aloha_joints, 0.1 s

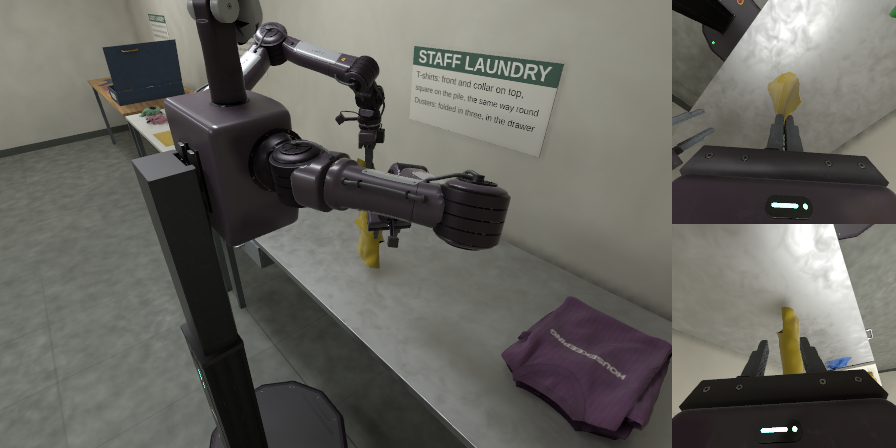R joints 95 72 -115 136 -41 -15 87, 388 -130 1088, 31 44 -84, -83 56 -2, 44. L joints 121 17 -115 95 -72 28 115, 490 57 1205, 0 0 -100, 77 64 1, 2. Torso joints 903. Base. Camera -244 -774 1693, 49 69 -54, 80 -60 -4
[2.120, 0.303, -2.012, 1.658, -1.263, 0.488, 2.008, 0.02, 1.664, 1.252, -2.010, 2.376, -0.718, -0.268, 1.521, 0.40, 0.903, 0.000, 0.000, 0.000]

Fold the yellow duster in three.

[2.137, 0.273, -2.048, 1.624, -1.236, 0.519, 2.106, 0.04, 1.593, 1.299, -2.039, 2.418, -0.569, -0.371, 1.500, 0.40, 0.901, 0.000, 0.000, 0.000]
